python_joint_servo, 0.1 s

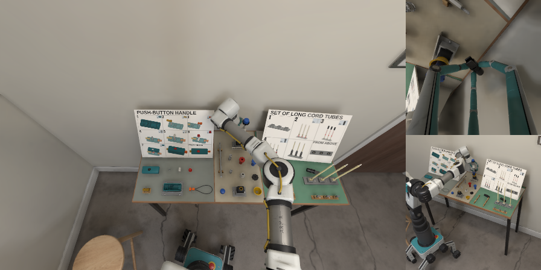R joints 98 -2 -105 54 80 -78 41, 807 37 77, 30 -16 -94, 91 34 23, 22, tips 0 -15 198, 19 10 200, -13 8 198. Torso joints 261. Base. Camera 147 19 1012, 51 17 -85, 32 -95 0
arm.servo_j([1.719, -0.043, -1.826, 0.946, 1.394, -1.357, 0.708])
arm.gripper.move(0.022)
arm.move_thumb(0.000, -0.015, 0.198)
arm.move_index(0.019, 0.010, 0.200)
arm.move_middle(-0.013, 0.008, 0.198)
torso.move(0.261)
base.move(0.000, 0.000, 0.000)

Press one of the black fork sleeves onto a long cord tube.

arm.servo_j([1.777, -0.040, -1.795, 0.981, 1.430, -1.436, 0.639])
arm.gripper.move(0.006)
arm.move_thumb(0.001, -0.011, 0.197)
arm.move_index(0.005, 0.000, 0.194)
arm.move_middle(-0.010, 0.010, 0.198)
